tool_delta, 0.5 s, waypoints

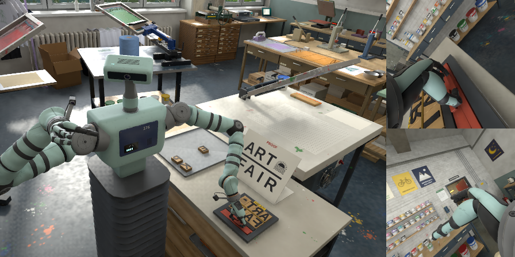R -241 406 638, 93 -3 -38, -36 -35 -86, 81, tips 13 -10 103, 18 89 104, 3 90 105. L 299 1061 1002, 2 100 -3, -65 3 76, 22, tips 13 -16 91, 14 -63 91, 5 -37 53. Base. Camera 1083, 4 49 87, 100 -9 0

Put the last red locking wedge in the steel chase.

R500500500 L500499504497500500485t501493499i501508498m500500500 B500500500
